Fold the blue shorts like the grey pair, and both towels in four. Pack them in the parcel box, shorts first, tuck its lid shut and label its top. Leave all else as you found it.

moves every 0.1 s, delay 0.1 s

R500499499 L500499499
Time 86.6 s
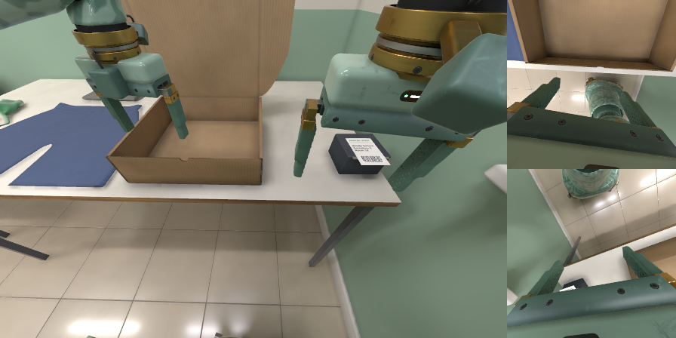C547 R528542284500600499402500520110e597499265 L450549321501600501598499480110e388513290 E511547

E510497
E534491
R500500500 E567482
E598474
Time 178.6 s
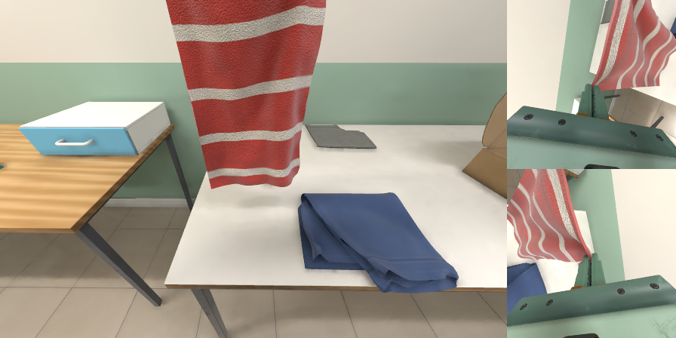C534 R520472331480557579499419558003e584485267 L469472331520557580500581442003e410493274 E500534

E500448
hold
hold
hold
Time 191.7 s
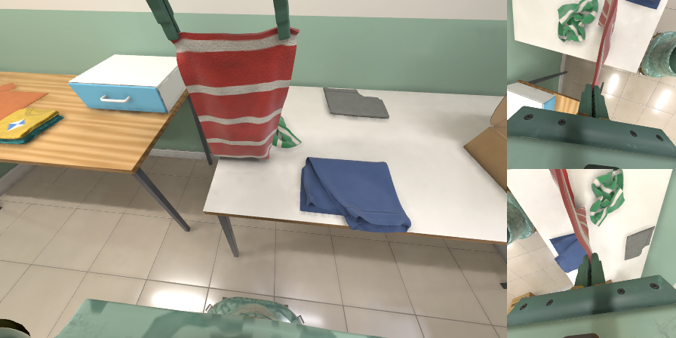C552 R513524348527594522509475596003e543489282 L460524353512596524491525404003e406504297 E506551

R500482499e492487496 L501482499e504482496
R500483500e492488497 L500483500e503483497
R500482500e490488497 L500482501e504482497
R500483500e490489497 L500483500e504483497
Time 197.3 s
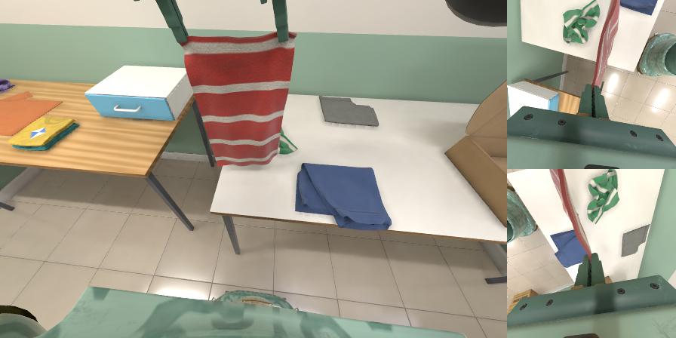C552 R513527356527594521509475596003e537495286 L461527360512596523491524403003e409506301 E506551

hold
hold
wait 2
R499500483 L499499483
R498500467 L497499467
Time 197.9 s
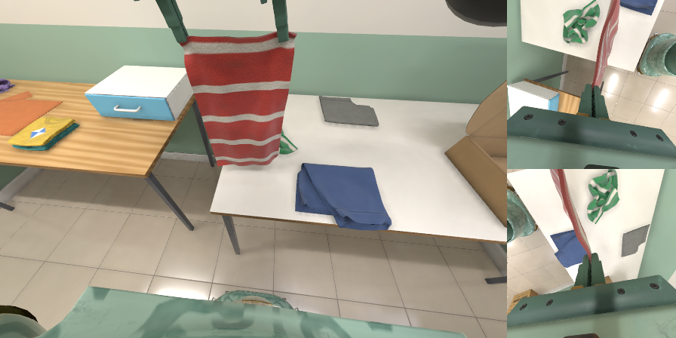C552 R513527356527594521509475596003e537495286 L461527360512596523491524403003e409506301 E506551

R498498458500499501500 L497497459
R498499458499499502500 L497497459
R498501463499500502500 L497499463
R498502466 L497500466
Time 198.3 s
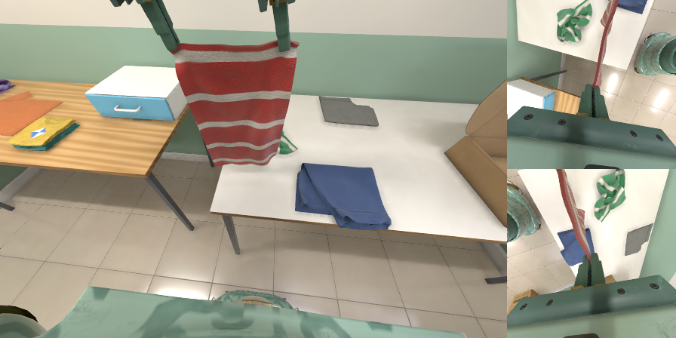C552 R512527340526594523508474596003e552483280 L460526345512596525491526404003e399504295 E506551

R498501468499500501500 L497499468
R498501470499500501500 L497499470
R498501474499500501500 L498499474
R498502479499500501500 L499499478
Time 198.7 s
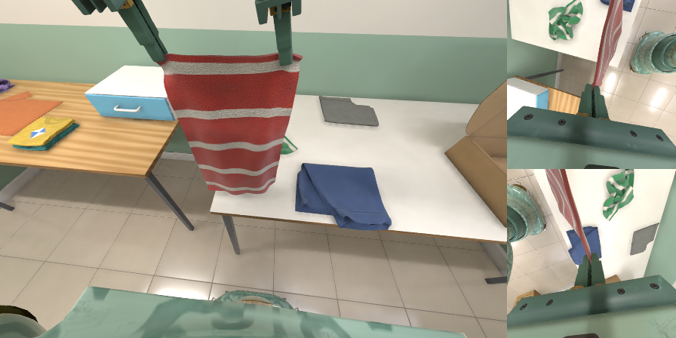C552 R512527326525594523508474596003e560479276 L459526332512596524491525404003e393502289 E506551

R499502483499500501500 L499499482
R499502485499500501500 L499500485
R500502489500500501500 L499500489
R500502494500500501500 L499499493
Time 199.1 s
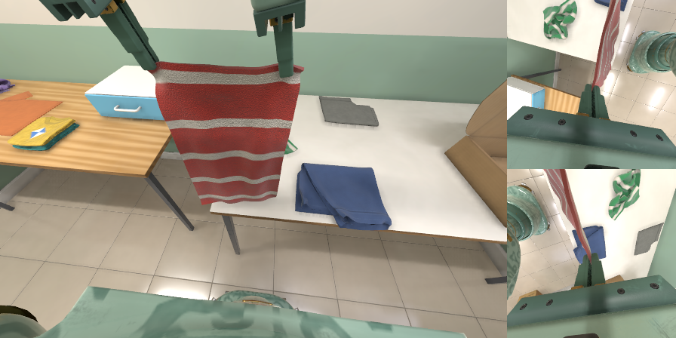C552 R511528318524595522509475596003e563477274 L458526324512596524491525404003e390501285 E506551

R500505498 L500502498
R500510500 L500507501
R500514503 L500513503
R500517504 L501517504
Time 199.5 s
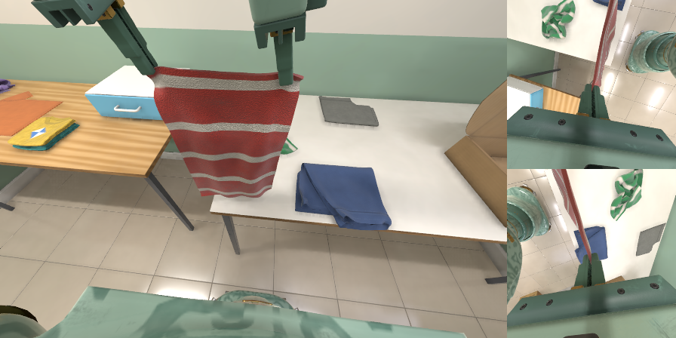C552 R511531317523595522509475596003e565478274 L458528322512596523491525404003e389502285 E506551

R501517505 L501518505
R501515506 L500515506
R501511507 L500511507
R501507508 L501507507501500500500
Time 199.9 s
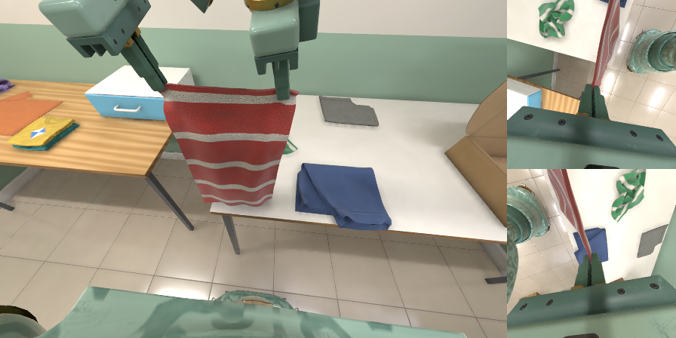C552 R511538320523595522509475596003e565482278 L458535325512596523491525404003e388506287 E506551

R501505509501499500500 L501505508502500500500
R501504509 L501504510
R501503511501500500500 L501503511
R501503512502500500500 L501503512501500500500
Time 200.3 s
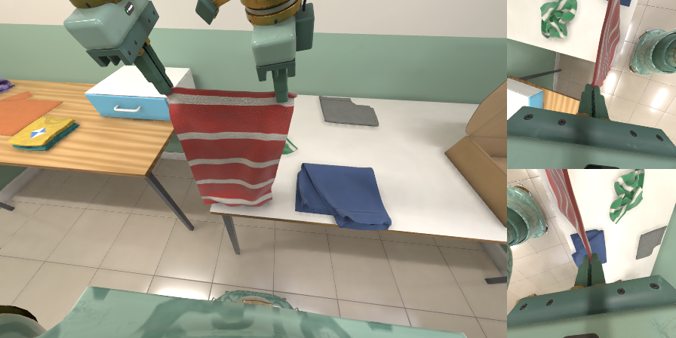C552 R512541324523595523508474596003e565484280 L459538329512596525491526404003e389509289 E506551

R502503513 L502503514502500500500
R502502515501500500500 L502502515
R502502516501500500500 L502502515501500500500
R502502517 L502501517
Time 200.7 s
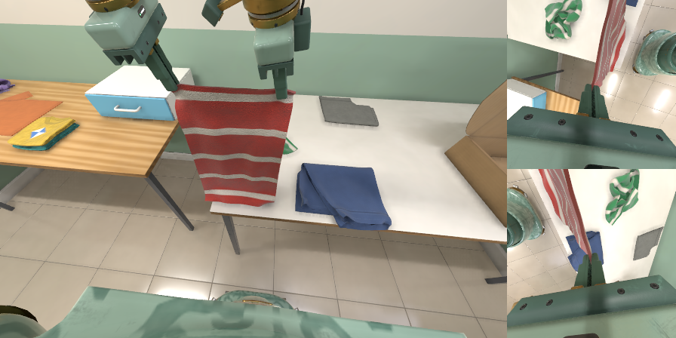C552 R512542330523594525508473596003e564485282 L459539335512596526491528404003e391510292 E506551

R502501518502500500500 L502500518502500499500
R502500518 L502500518
R501499512 L501500513
R500499505
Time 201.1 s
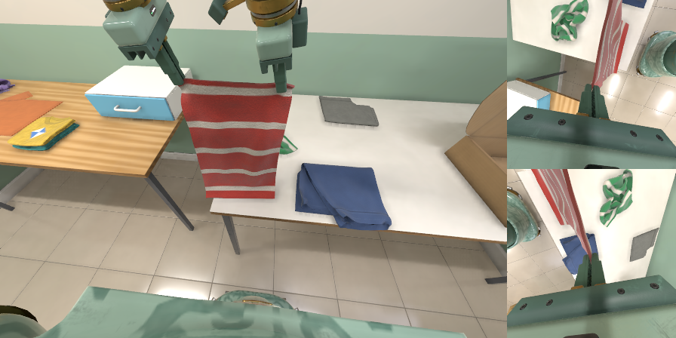C552 R513543338522594527508471595003e561488284 L460540343513595528491529405003e394512294 E506551

hold
hold
hold
hold
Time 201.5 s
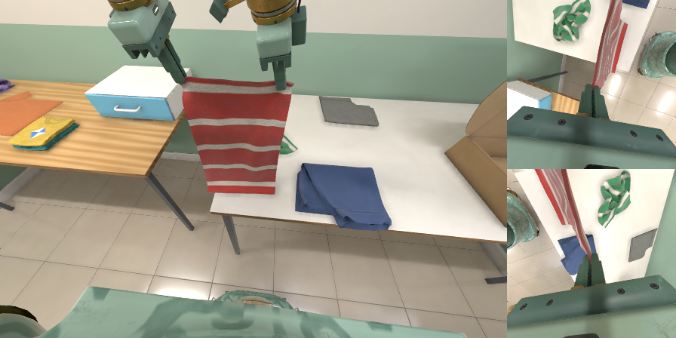C552 R513543339522594527508471595003e561488284 L460540344513595528491529405003e394512295 E506551

hold
hold
hold
hold
